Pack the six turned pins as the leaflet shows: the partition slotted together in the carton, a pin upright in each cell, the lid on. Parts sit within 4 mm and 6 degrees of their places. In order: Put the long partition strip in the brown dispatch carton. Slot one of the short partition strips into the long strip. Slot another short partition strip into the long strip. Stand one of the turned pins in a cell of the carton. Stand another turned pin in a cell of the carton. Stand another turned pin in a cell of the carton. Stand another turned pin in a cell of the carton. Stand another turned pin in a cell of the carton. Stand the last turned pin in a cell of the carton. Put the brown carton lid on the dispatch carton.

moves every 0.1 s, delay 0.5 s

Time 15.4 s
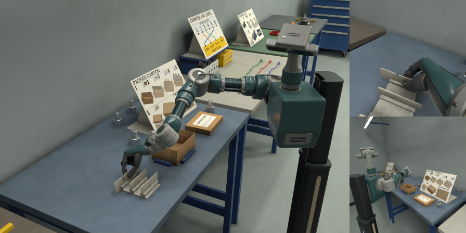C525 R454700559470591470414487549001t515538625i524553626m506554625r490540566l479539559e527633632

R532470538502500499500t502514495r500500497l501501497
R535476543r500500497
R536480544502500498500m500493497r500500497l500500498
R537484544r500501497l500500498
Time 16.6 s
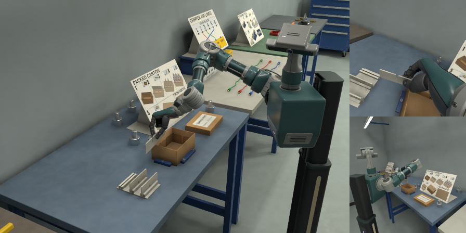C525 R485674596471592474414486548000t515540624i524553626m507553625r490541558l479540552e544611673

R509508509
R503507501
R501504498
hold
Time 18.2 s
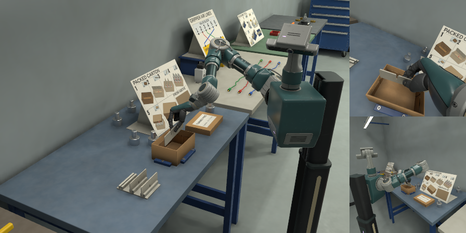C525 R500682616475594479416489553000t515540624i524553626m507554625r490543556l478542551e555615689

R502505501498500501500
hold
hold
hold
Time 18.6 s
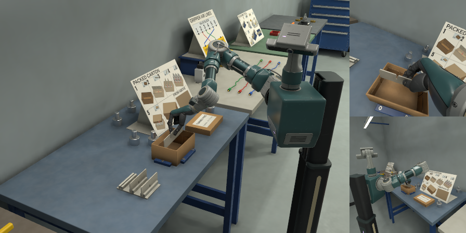C525 R500686615472593475416490554000t515540624i524553626m507554625r490543556l478542551e555618690

R501508499
R501517499
R501522499
R501522499
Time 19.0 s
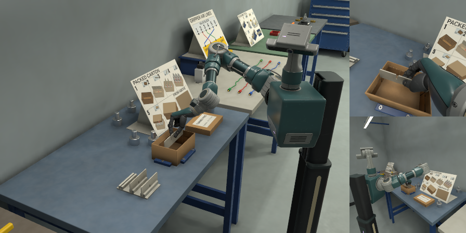C525 R500687616472592473416490554000t515540624i524553626m507554625r490543556l478542551e556620691

R501521499e494510496
R501520499t502511496i499494498m499494497
R501513499t501504499i500498499m500498499
R502506499t500499500i500501500m500501500
Rt500499500
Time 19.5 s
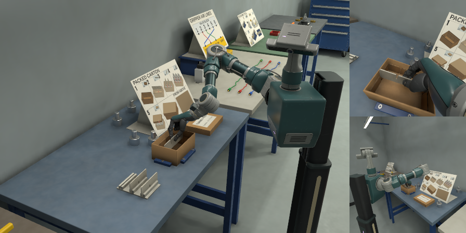C525 R500694616472592473416490554000t515540624i524553626m507554625r490543556l478542551e553624691

Rt500498500i499502500m500502500
Rt500498500i499502500m500502500
Rt500495500i500508500m500506500r500499501l500499501
Rt500494500m500506500r500499502
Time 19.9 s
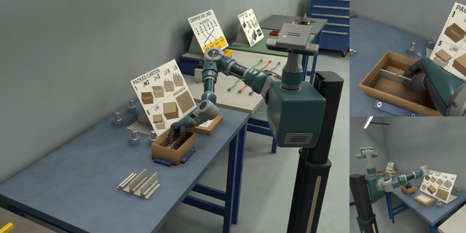C525 R500700616472592473416490554000t516539625i525553626m507554625r490543556l478542551e552626690

Ri500505500r500498506l501498505
Rr500499504l501499504
R500496499r500499507
R500486499r500499505l501499503
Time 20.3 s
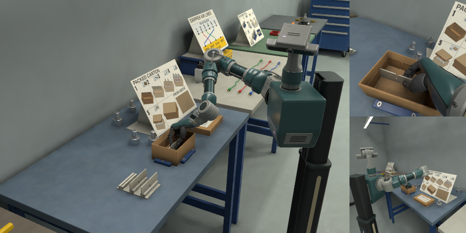C525 R500701616472592473416490554004t515537625i524556626m507557625r490543556l478542551e551627690

R498476495t500499500i500501500m499501500r500499503
R492469482r500500502l500499503
R485470468500499501500
R478475457m500501500e477483464
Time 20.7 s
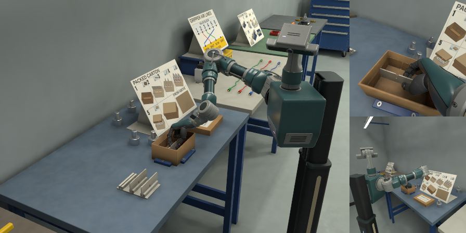C525 R500701616472592473416490554015t515532625i524562626m507562625r490541561l479540555e552626690

R476483453500499501500l500501501e475487459
R475487450500498501500e475493455
R475491450500498501500e477498455
R475492450500498502500e480499456
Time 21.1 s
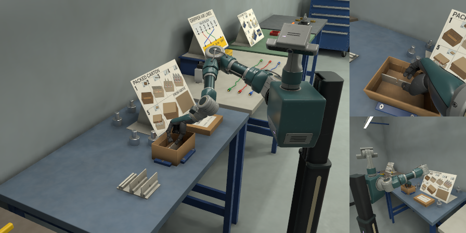C525 R498691612472592473416490554017t515531625i524563626m506563625r490540566l479538558e549621685

R475495450
R475497450499499502500
R474499449499498502500
R474501450
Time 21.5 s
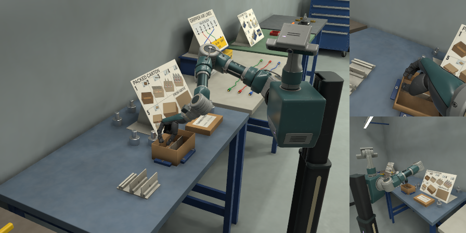C525 R487685593471592472415489552018t515531625i524563626m506563625r490540566l478539559e539617668

R475504450500498502500
R476508451
R478512456499499502500
R483516468
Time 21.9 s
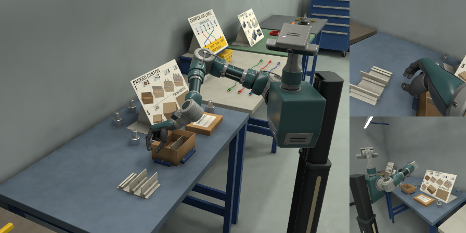C525 R476683573471591471415488551018t515531625i524563626m506564625r490540566l478539559e531618649

R490518481e498521479
R496514492e498519491
R500509498e498517500
R501504501e498513502
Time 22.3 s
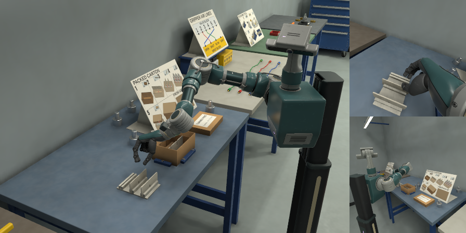C525 R466686553470591471414487549018t515531625i524563626m506564625r490540566l478539559e528625630

R501502501e499509503
Re499507500
hold
hold
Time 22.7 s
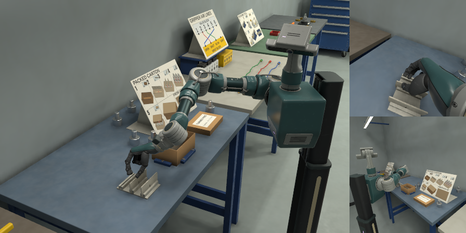C525 R461692546470590470413487548018t515531625i524563626m506564625r490540566l478539559e527632625

R502510500501499500500t500502500i500498500m500499500
R502519499t500503499i500497499e499516497
R502520499t500508498i499495499m500496499r500500498l501500499e499518497
R501511499t500505500i500494500m500495500r500499500l501500500e500511500
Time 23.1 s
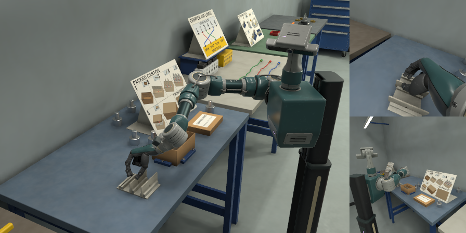C525 R461692546469590470414487549018t515531625i524563626m506564625r490540566l478539559e527634625

R502506500m500495500r500500501e499510500
R502503500t500501501i500495500m500496500r500500501e500508500
Rt500503500i500494499m500495500e500506500
Rt500504500i500495500m500495500
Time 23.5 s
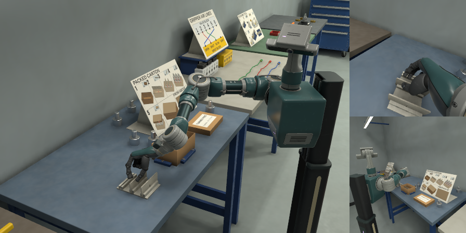C525 R462697546470591470413487548014t515533624i524561625m506563625r490540566l478539559e526638625

Rt499500500i500499500m500495500
Rt500503499i499498499m500500499
Rt501509497i499495498m500498498r500500498l500500499
R501494499t501515495i498493497m500496497r500500497l500500497
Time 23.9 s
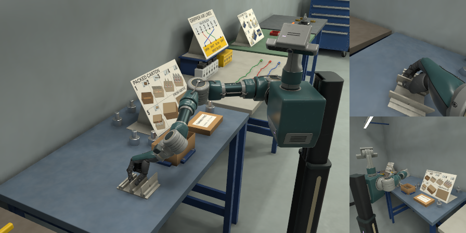C525 R462700546470591470413487548004t515537624i524555626m506557625r490540566l479539559e526641625

R501482499t501515495i498492497r500500497
R503473503500503500500m499495498r500500497l501500497
R506470511500509500500r500500497
R509474517501515499500i498492497r500500497l501501498
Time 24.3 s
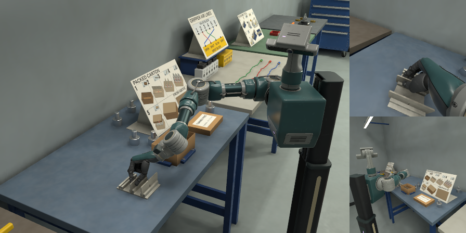C525 R462700546470590470413487548001t515538625i524553626m506553625r490540566l479539559e526641625

R510478521501518499500m500494497r500500497l500500498
R512483523501520499500
R512486525501521499500r500501497l500500498
R512487525501521499500
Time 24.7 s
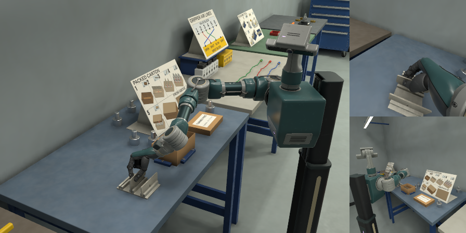C525 R462693547469591471415487550000t515540624i524553626m506553625r490540562l479539556e526636626

R513489525501521498500
R513491526501521498500t502514495r499501498l500501499
R513491527501521498500e501492500
R513491527501521499500e502485498
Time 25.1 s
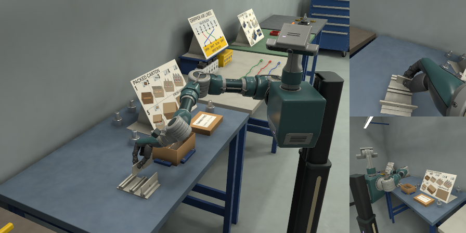C525 R466684556464591480430487570000t515540624i523552626m506553625r490540559l479540554e527631627

R513491527501521499500r500502499l500501499e504478499
R513493527501521498500e505477498
R512493527501522498500e505479497
R512494528501522498500e506479499
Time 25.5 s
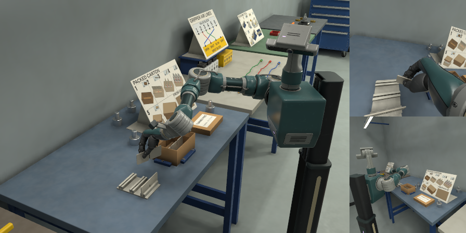C525 R471680567461592491453488587000t515540624i523552626m506553625r490541557l479541552e527629628

R512494528500521499500e506478500
R512494528500521499500e507479501
R513494527500521498500e507480501
R513496527500521498500e505486504
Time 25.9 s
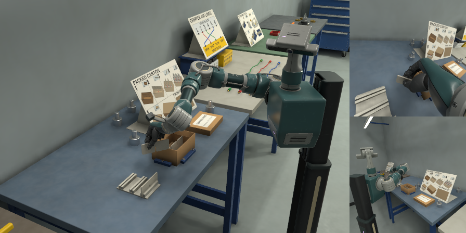C525 R476677579462593503479488597000t515540624i523552626m506553625r490543556l478542551e529620628

R512497528500521498500e502494509
R512498528500521498500e501497511
R512498528499520498500e502494510
R512501527499516499500e503493514
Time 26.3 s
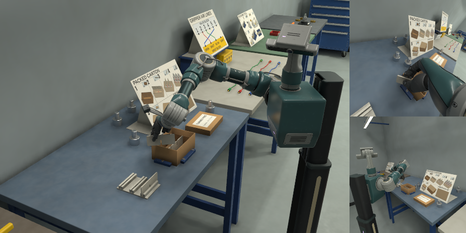C525 R481675590466593514509488599000t515540624i523552626m506553625r490543556l478542551e532611628

R512505527500509500500
R510508521
R506507511
R502505502
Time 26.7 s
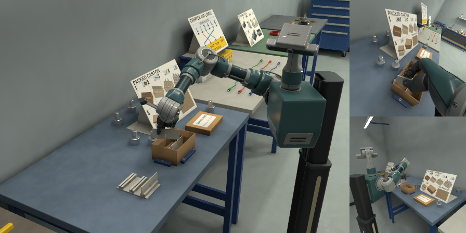C525 R486674602474594522536488592000t515540624i523552626m506553625r490543556l478542551e533607633

R501504498
hold
hold
hold
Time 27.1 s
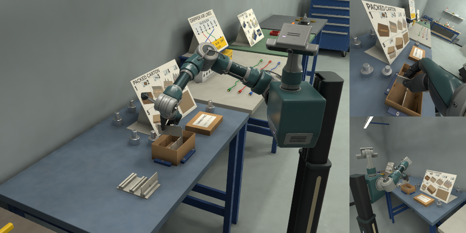C525 R490676612477594525547489588000t515540624i523552626m506553625r490543556l478542551e534606639

R502501498499502500500
R502504498498503501500
R502506498498504501500
R502506499498503501500
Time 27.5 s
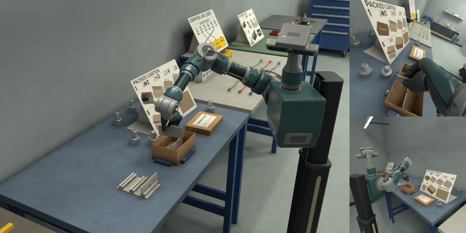C525 R490678612477594525546488588000t515540624i523552626m506553625r490543556l478542551e534607639

R502509499498502501500
R502512499499501501500t503514495m500495498
R500510500
R499506500501500501500
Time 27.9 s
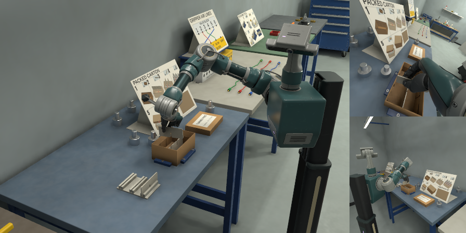C525 R491679612477594524550491586000t515540624i523552626m506553625r490543556l478542551e533608640

R500504499502500503500
R503506498503500505500
R505507498503500506500
R505507498503500506500
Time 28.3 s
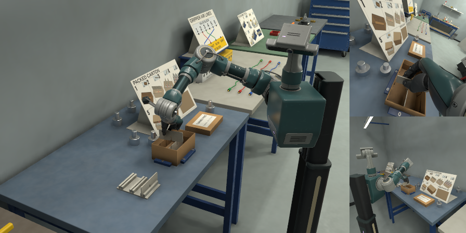C525 R491683612476595522551492586000t515540624i523552626m507553625r490543556l478542551e533610640

R503504498502500504500
R502502498
hold
hold
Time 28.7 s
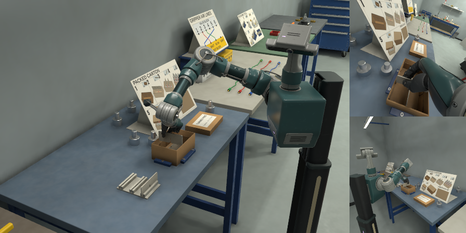C525 R491686612471592526552493585000t515540624i523552626m507553625r490543556l478542551e532611639

hold
R501501500499501499500
R501505501499502499500
R501511500499501499500
